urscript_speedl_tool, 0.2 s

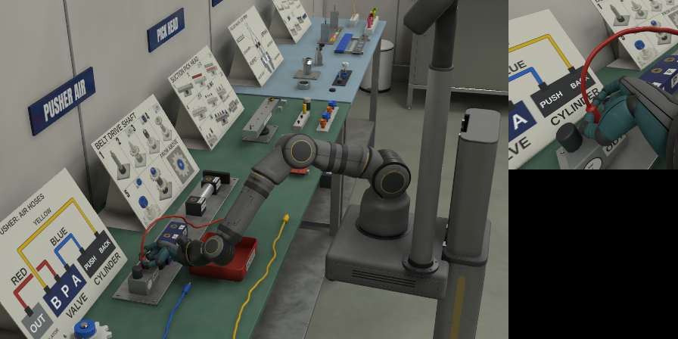R -305 992 1486, -87 38 -30, -33 0 94, 2, tips 16 29 89, 16 49 92, 5 38 52. Camera 1058, -1 44 90, 100 2 0

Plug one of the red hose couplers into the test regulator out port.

speedl(in_tool([0.000, 0.000, 0.000, 0.00, 0.00, 0.00]), a=5)
rq_move(250)
set_thumb([0.000, -0.054, 0.020])
set_index([0.014, 0.061, 0.034])
set_middle([0.000, 0.000, 0.000])
